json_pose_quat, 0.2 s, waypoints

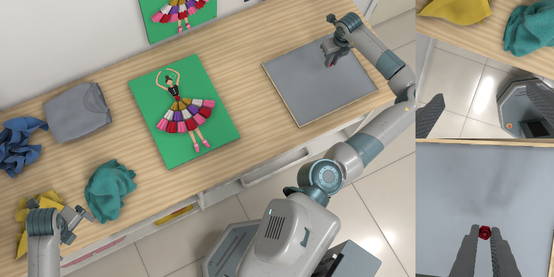R 274 -769 869, 0 0 -100, -56 -83 0, 19. L 560 322 1104, 0 0 -100, 0 -100 0, 128. Base. Camera 118 228 2479, 21 -27 -94, -81 -59 -1
{"right": {"position": [0.274, -0.769, 0.869], "rotation": [0.001, 0.956, -0.294, 0.001], "gripper": 0.019}, "left": {"position": [0.560, 0.322, 1.104], "rotation": [0.000, -1.000, -0.001, 0.001], "gripper": 0.128}, "base": [0.000, 0.000, 0.000]}

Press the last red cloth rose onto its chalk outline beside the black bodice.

{"right": {"position": [0.329, -0.725, 0.881], "rotation": [0.000, 0.958, -0.287, 0.000], "gripper": 0.013}}
